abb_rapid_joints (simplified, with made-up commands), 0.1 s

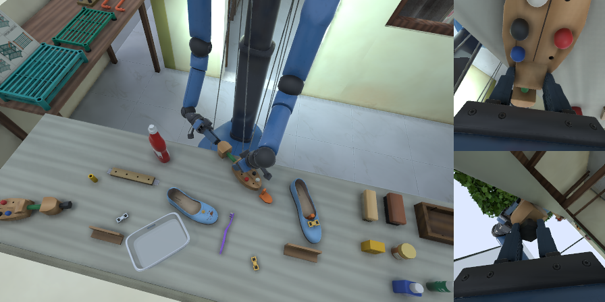R joints 4 -5 44 112 -74 163, 365 -35 28, 51 86 0, -53 31 -79, 27. L joints -2 12 73 24 -98 -118, 453 115 53, -23 -39 -89, 86 -51 0, 48. Torso joints 842. Base. Camera 941 180 980, -49 -13 -86, -34 94 5
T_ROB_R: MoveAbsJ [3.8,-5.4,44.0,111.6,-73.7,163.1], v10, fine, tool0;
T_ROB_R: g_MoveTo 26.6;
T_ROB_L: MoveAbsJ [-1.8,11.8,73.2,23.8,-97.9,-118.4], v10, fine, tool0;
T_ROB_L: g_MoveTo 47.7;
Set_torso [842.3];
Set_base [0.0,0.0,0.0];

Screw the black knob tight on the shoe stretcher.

T_ROB_R: MoveAbsJ [3.8,-5.5,44.3,111.3,-73.5,165.5], v20, fine, tool0;
T_ROB_R: g_MoveTo 0.0;
T_ROB_L: MoveAbsJ [-1.9,11.7,73.4,23.5,-97.8,-118.6], v20, fine, tool0;
T_ROB_L: g_MoveTo 37.9;
Set_base [0.0,0.1,0.0];
